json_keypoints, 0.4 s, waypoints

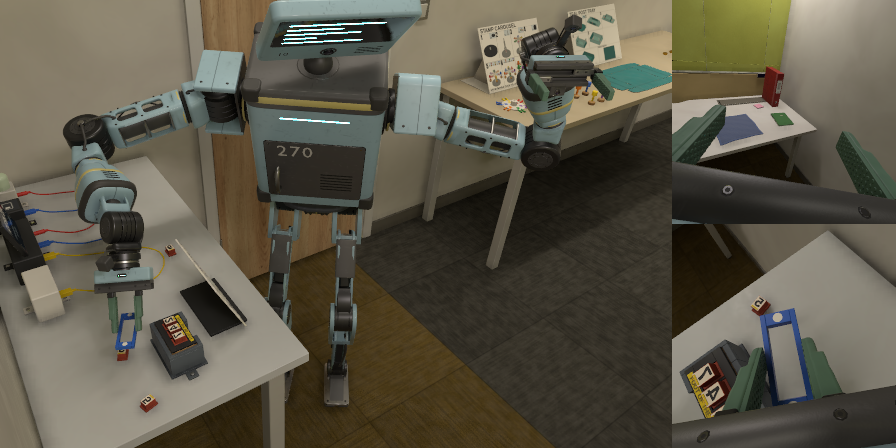R 591 -350 115, 63 15 -76, 22 -97 -1, 35. L 393 499 612, 99 8 -7, 7 -100 -5, 110. Camera 1394 81 994, -81 -1 -58, -5 100 5
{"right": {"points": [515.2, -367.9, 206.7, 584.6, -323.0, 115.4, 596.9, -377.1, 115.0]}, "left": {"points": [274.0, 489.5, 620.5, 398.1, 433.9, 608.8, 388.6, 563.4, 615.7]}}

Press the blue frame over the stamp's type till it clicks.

{"right": {"points": [495.4, -324.0, 209.4, 553.3, -271.2, 118.0, 564.7, -287.8, 117.8]}, "left": {"points": [273.9, 489.4, 620.8, 398.0, 433.9, 609.0, 388.5, 563.3, 615.9]}}
